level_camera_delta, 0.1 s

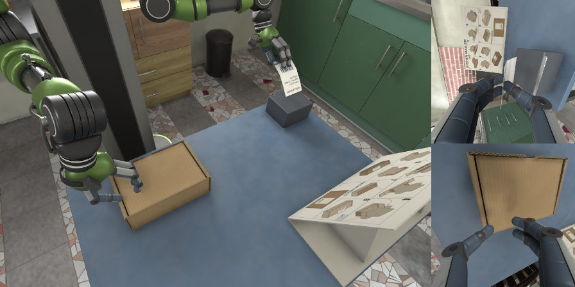R -192 513 283, 35 93 13, 79 -37 49, 30, tips 0 -24 145, 12 23 146, -12 23 146. L 251 466 753, 47 39 -79, -20 92 34, 0, tips 0 7 144, 12 -5 146, -12 -5 147. Base. Camera 640, 2 77 64, 100 -3 0

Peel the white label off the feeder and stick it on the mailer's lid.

R500500500500500500501t500500500i500500500m500500500 L500491500499500500500t500492496i500508497m500509496 B500500500
